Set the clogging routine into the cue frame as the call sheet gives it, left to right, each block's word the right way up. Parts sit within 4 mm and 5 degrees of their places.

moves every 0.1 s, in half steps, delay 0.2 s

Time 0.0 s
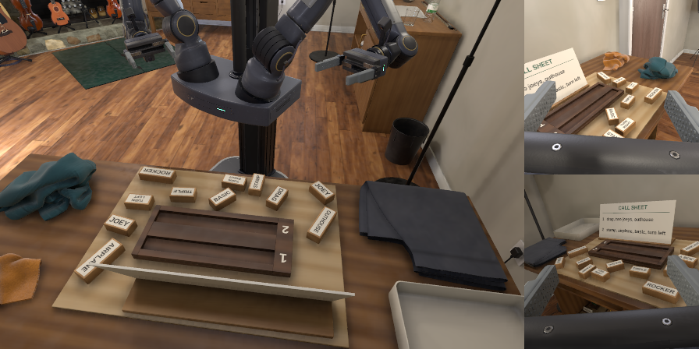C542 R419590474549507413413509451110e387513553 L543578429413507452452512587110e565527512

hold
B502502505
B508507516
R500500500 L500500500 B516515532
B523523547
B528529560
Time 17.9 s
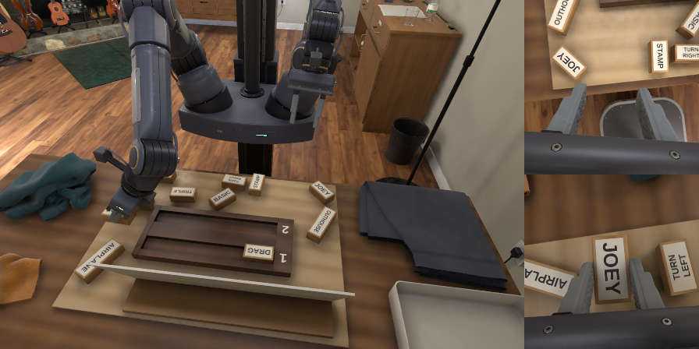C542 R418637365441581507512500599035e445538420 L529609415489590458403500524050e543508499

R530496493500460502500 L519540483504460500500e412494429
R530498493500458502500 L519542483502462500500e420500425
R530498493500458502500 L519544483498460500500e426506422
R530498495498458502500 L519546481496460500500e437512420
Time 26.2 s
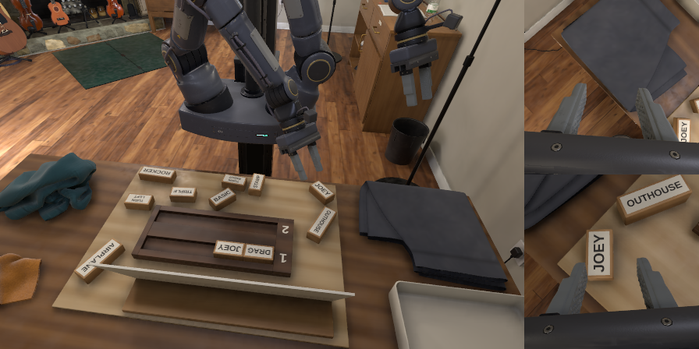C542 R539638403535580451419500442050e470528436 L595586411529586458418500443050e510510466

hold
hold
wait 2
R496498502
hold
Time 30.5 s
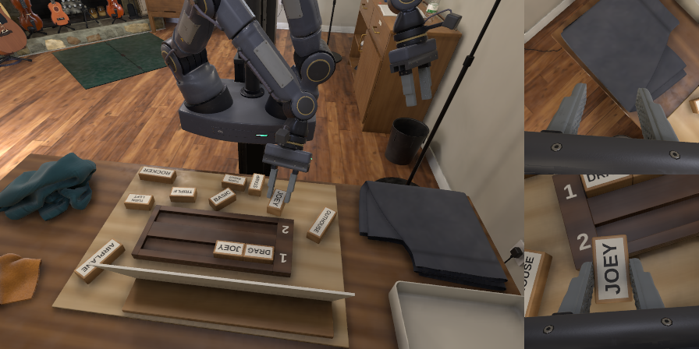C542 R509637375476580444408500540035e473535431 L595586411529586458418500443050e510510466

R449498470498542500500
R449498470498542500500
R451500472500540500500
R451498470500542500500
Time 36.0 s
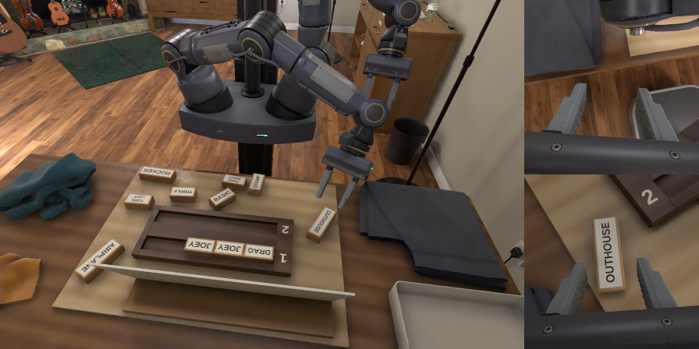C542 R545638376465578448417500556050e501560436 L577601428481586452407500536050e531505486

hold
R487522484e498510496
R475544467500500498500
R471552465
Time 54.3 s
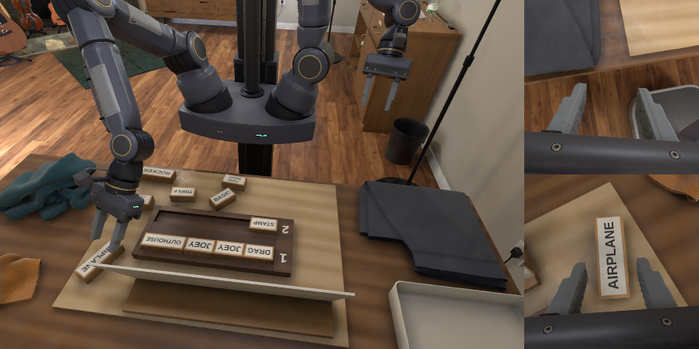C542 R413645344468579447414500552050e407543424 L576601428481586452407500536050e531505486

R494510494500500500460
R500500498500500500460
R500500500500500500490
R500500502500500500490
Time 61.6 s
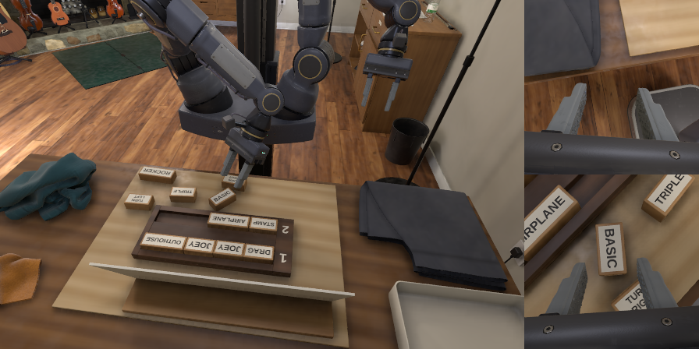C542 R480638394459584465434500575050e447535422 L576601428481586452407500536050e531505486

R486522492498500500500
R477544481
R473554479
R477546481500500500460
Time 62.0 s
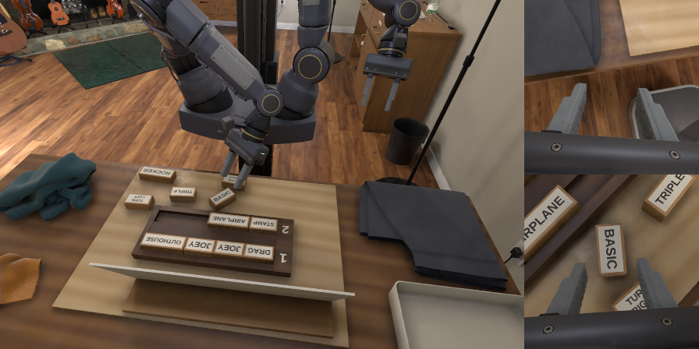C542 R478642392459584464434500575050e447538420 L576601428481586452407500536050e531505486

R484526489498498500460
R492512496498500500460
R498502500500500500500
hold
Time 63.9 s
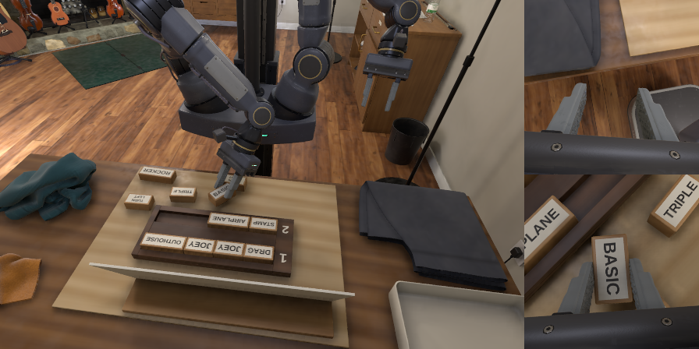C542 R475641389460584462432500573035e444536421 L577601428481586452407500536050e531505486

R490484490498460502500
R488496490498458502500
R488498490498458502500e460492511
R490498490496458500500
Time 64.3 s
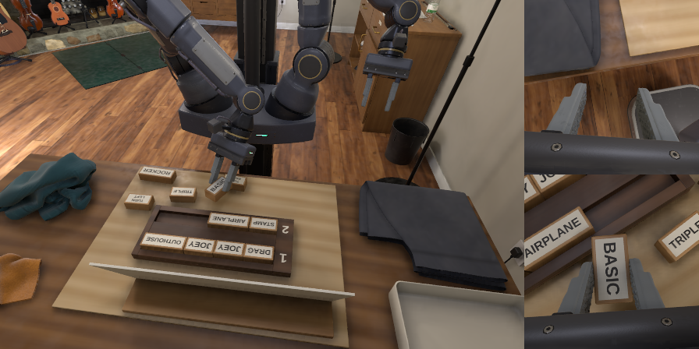C542 R473637386473582450412500548035e437531425 L576601428481586452407500536050e531505486

R490496490496458500500
R488496490496458500500
R490498490498458500500
R490498490498458500500
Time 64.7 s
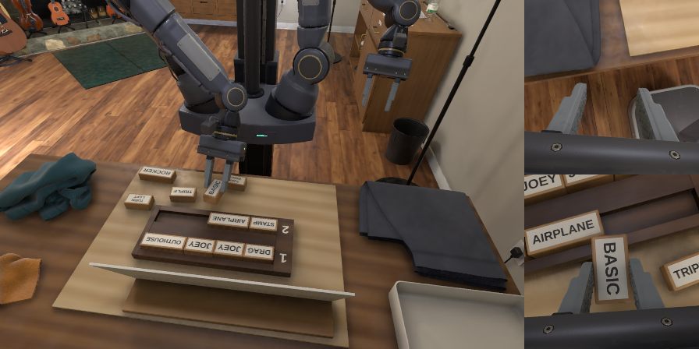C542 R471636383489581443402500520035e429530428 L576601428481586452407500536050e531505486

R490496490498460500500
R488498490498460500500
R490498490498458500500
R490498490498458500500
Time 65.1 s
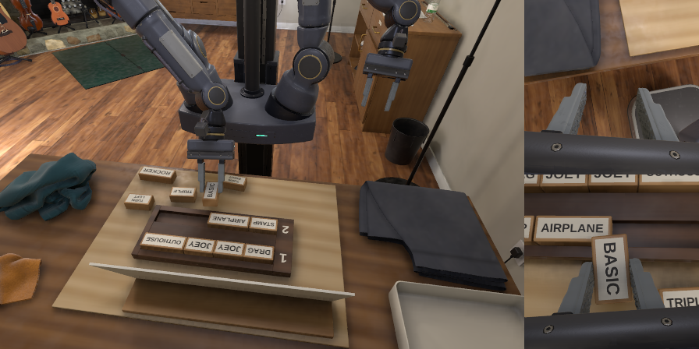C542 R469636381506580441400500491035e420528431 L576601428481586452407500536050e531505486

R490496490498458500500
R490498490498458500500
R490498490500458498500
R490498490500458498500
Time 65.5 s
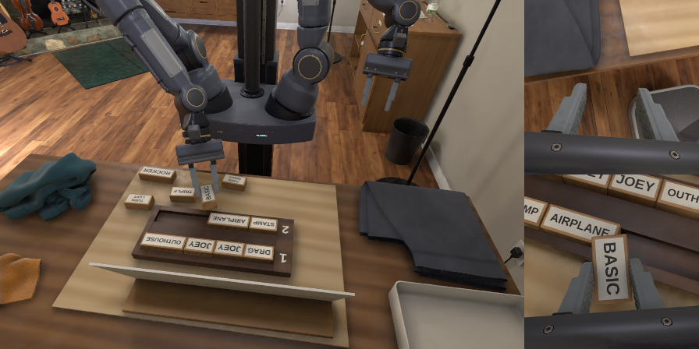C542 R467636379521580444406500465035e412528435 L576601428481586452407500536050e531505486

R488496488498460500500
R490498490500460500500
R490498490500458500500
R492498490500458500500
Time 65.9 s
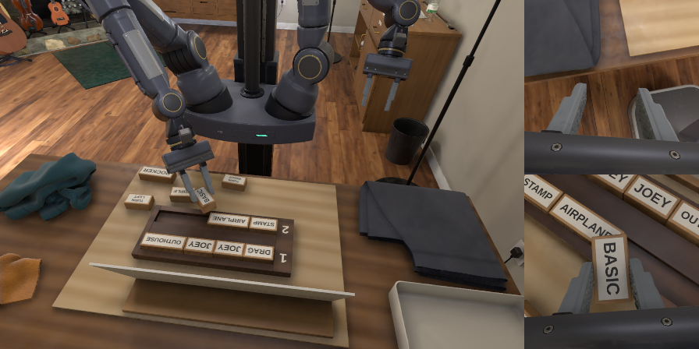C542 R465636376537580452421500439035e410527438 L576601428481586452407500536050e531505486

R490500490502458502500
R492500490502458502500
R492500490502458502500
R490500490502460504500
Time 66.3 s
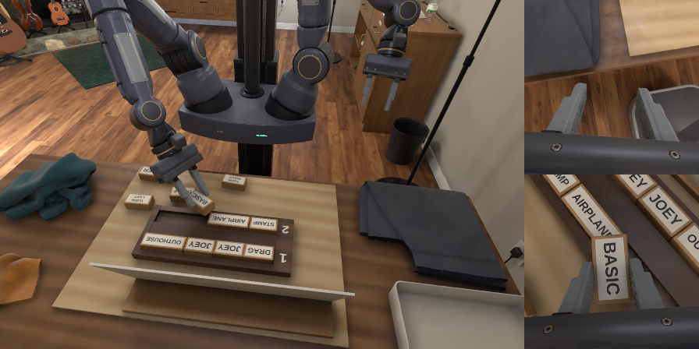C542 R463636373550581468446500416035e413527436 L576601428481586452407500536050e531505486

R490500490502458504500
R490500490502458504500
R490502490502462504500
R492500492500466504500
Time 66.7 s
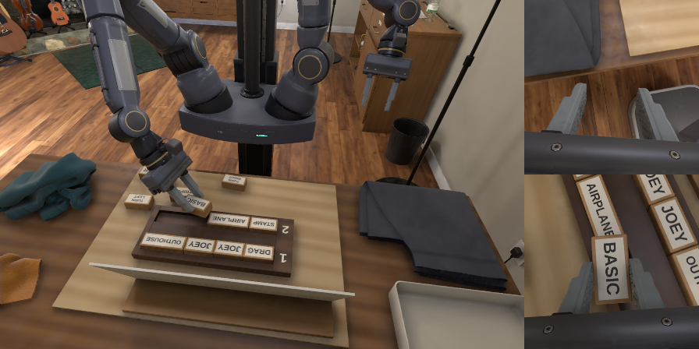C542 R461637371554582483469500405035e415530432 L576601428481586452407500536050e531505486

R494500494500472504500
R496498498500484502500
R500500500
hold
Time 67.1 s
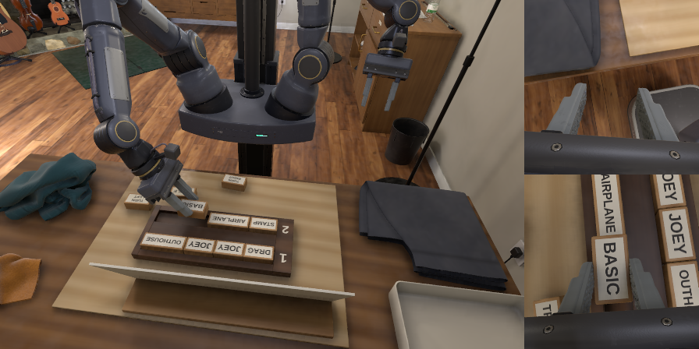C542 R460637369554584494488500401035e416533428 L576601428481586452407500536050e531505486

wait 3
R502512500
R504524500
R504532500
R502530500
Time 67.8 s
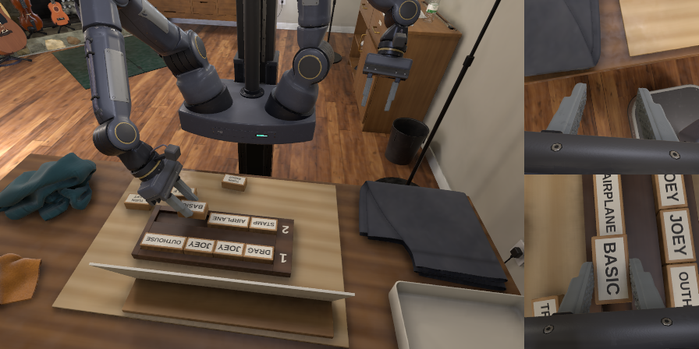C542 R460640369554584494488500401035e416535426 L576601428481586452407500536050e531505486

R502526502
R502520502500500500515
R502512502
hold
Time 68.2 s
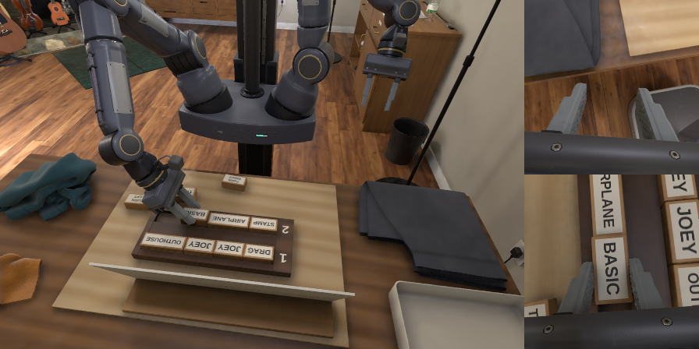C542 R461645369554584494488500401035e416538424 L576601428481586452407500536050e531505486

R500500502
hold
hold
hold
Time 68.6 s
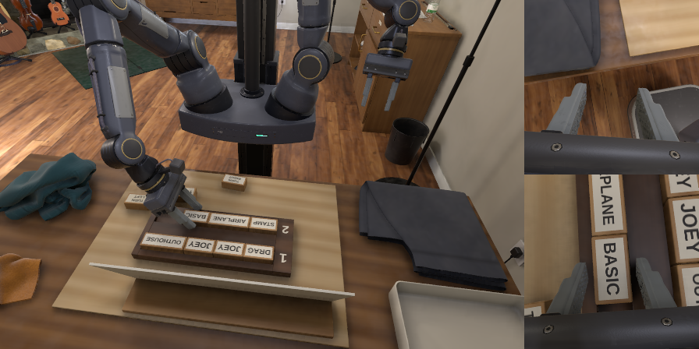C542 R461646369554584494488500401050e416539423 L576601428481586452407500536050e531505486

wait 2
R490470506
R476444509
R445448520
R419472529500498500500
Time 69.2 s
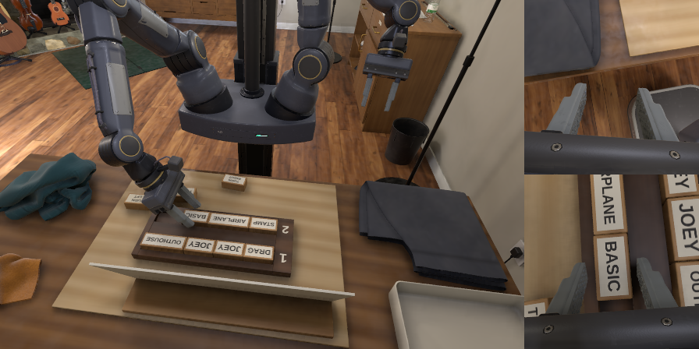C542 R458641370554584494488500401050e415535427 L576601428481586452407500536050e531505486

R403490535
R401496537500496500500
R403500537
R401502537
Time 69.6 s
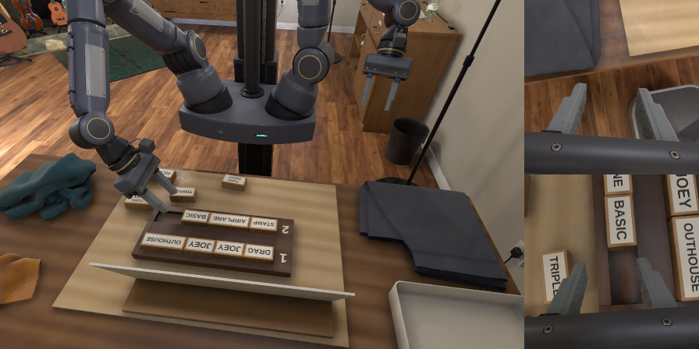C542 R438637377554584495490500400050e407532434 L576601428481586452407500536050e531505486

R405502535500498500500
R405500535e457504527
R421500529500498500500
R437500524
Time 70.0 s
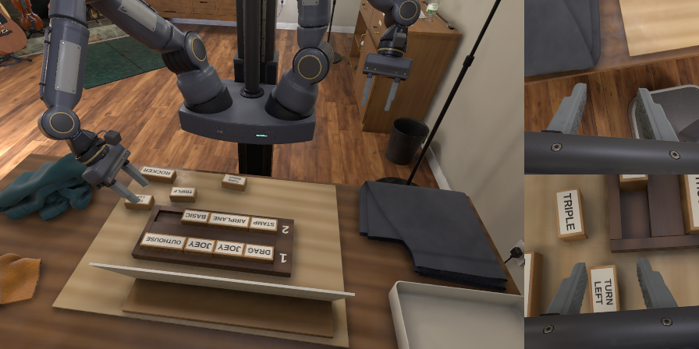C542 R419638384555584495491500400050e398532439 L576601428481586452407500536050e531505486

R466500513
R488498506 L502500502
hold
hold
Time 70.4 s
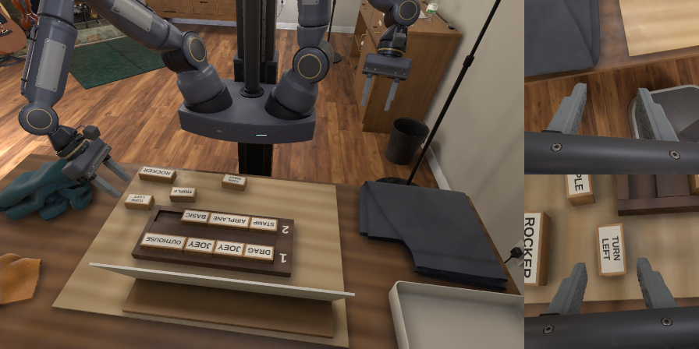C542 R412638386555584495492500400050e395533442 L576601428481586452407500536050e531505486

hold
hold
R502498500
R504498500
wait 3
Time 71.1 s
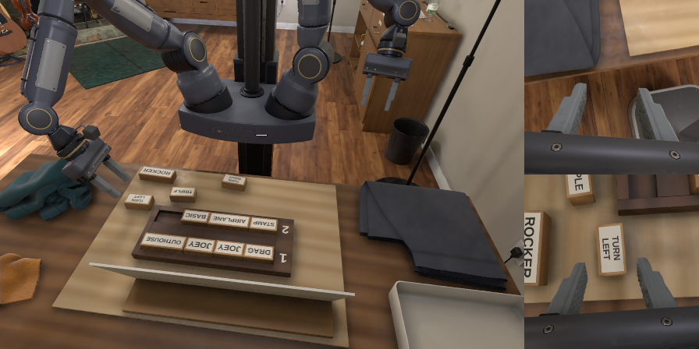C542 R412638386555584496492500400050e395533442 L576601428481586452407500536050e531505486

R514522500
R528546501500498502500
R536556499
R530546499498500502460
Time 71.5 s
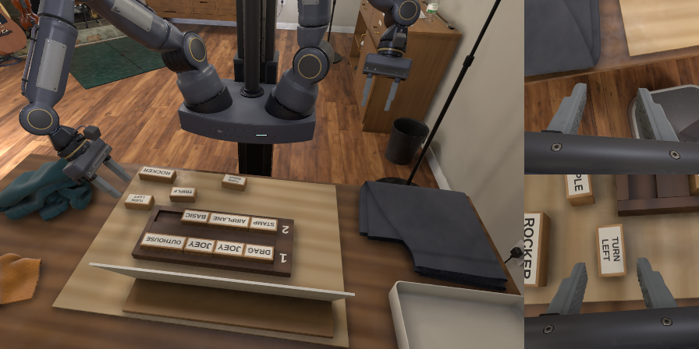C542 R414641386555584496492500400050e395535439 L576601428482586452407500536050e531505486

R520528501498500500460
R510512502500500500460
hold
hold
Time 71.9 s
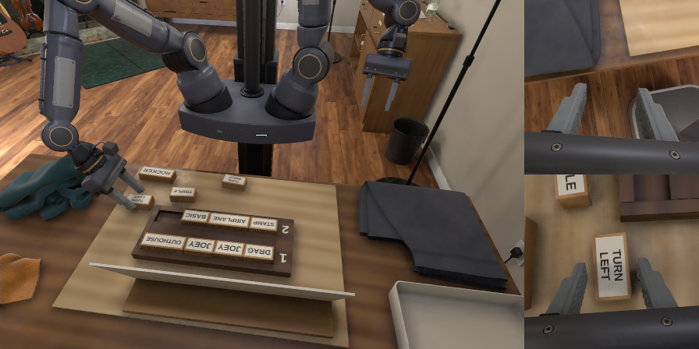C542 R419649385554584496492500400050e395538436 L576601428481586452407500536050e531505486

R500498502500500500463
hold
hold
hold
hold
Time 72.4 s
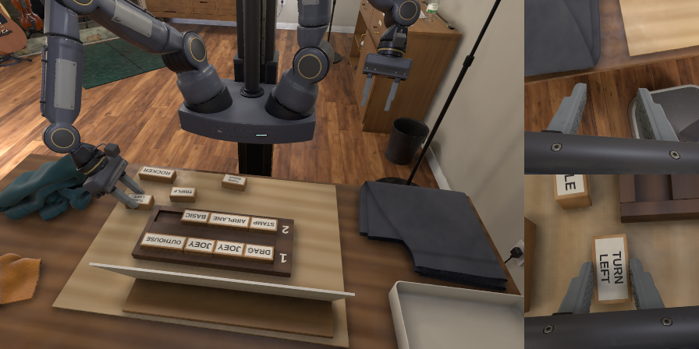C542 R419649385554584496492500400035e395538436 L576601428481586452407500536050e531505486

hold
R502474500
R506450498
R528438485
R555444468500502500500
R582462451498504500500
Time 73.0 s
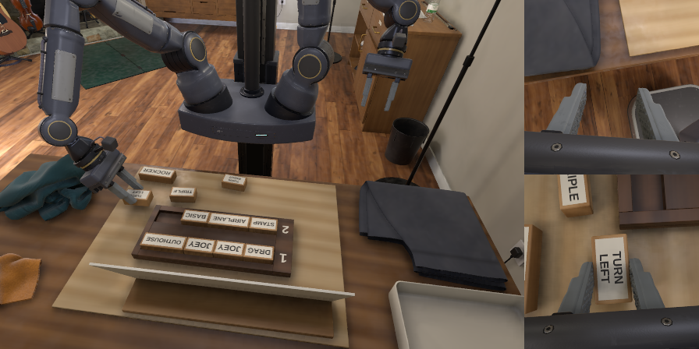C542 R421642384554584496492500400035e398534438 L576601428482586452407500536050e531505486

R592482445498504498500
R584496453500504498500
R563498462
R537498479
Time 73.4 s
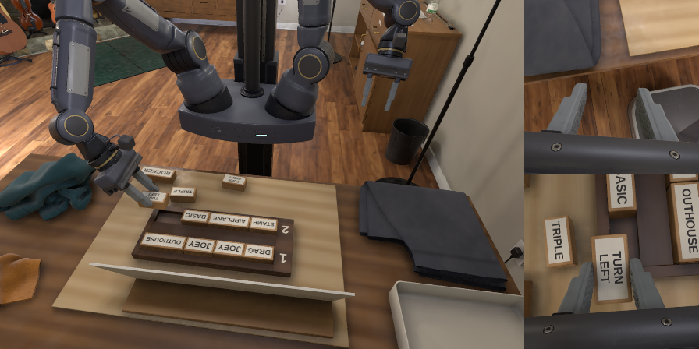C542 R438637374554584494490500401035e406533433 L576601428481586452407500536050e531505486

R514498494498502500500
hold
hold
hold
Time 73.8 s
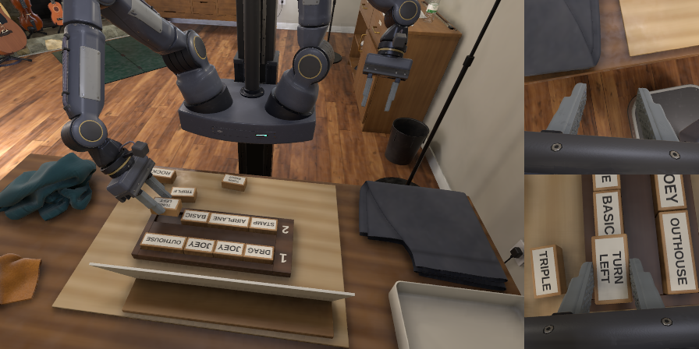C542 R443637371554584493488499401035e408533431 L576601428481586452407500536050e531505486

hold
R498500502
hold
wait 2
R502514500
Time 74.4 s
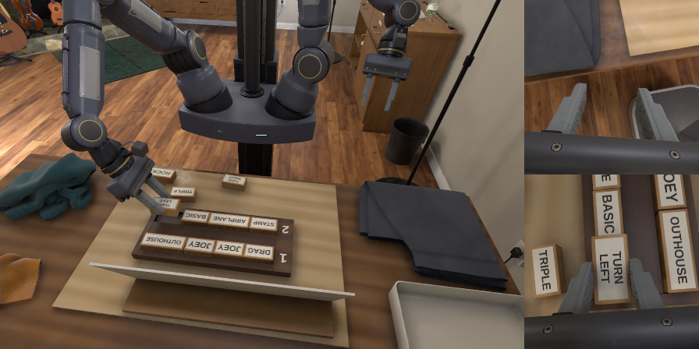C542 R443637371554584493488499401035e408533431 L576601428481586452407500536050e531505486

R504528500
R504534500
R502532502
R502524502
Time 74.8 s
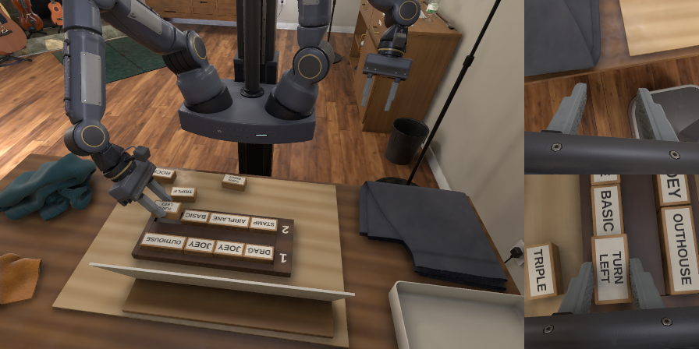C542 R443643371554584493488500401035e408536429 L576601428481586452407500536050e531505486

R502518502500500500515
R502510502
R500506500
hold
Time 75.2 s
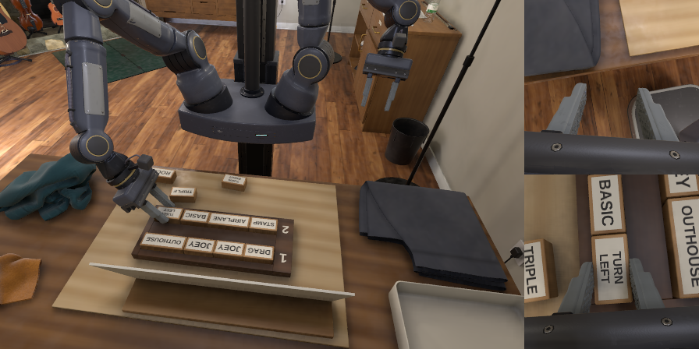C542 R444646371554584493488500401035e407539427 L576601428481586452407500536050e531505486

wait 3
R500498502
hold
hold
R498464508
R495430518
